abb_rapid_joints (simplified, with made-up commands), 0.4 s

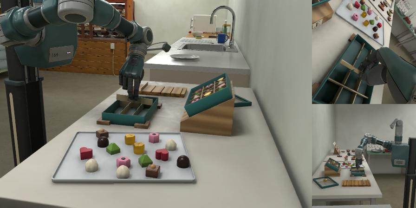R joints 107 11 -112 102 -85 104 -21, 460 -7 62, -7 1 -100, 27 -96 -3, 0, tips 15 39 125, 24 54 126, 6 54 125, -10 40 63, -21 39 57. Torso joints 636. Base. Camera 992 -927 352, -42 86 -29, 90 44 3
MoveAbsJ [107.3,10.8,-111.6,102.2,-85.5,103.7,-20.6], v10, fine, tool0;
g_MoveTo 0.2;
Set_thumb [15.0,39.1,124.7];
Set_index [23.7,54.4,125.5];
Set_middle [6.3,54.3,125.2];
Set_ring [-9.5,40.2,62.9];
Set_little [-20.9,39.1,56.6];
Set_torso [636.4];
Set_base [0.0,0.0,0.0];

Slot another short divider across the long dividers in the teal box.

MoveAbsJ [107.2,11.2,-112.3,105.0,-88.2,102.0,-16.8], v30, fine, tool0;
g_MoveTo 0.0;
Set_thumb [15.2,41.6,124.5];
Set_index [23.6,53.2,124.9];
Set_middle [5.9,53.1,124.9];
Set_ring [-9.7,40.6,63.3];
Set_little [-21.0,39.1,57.0];
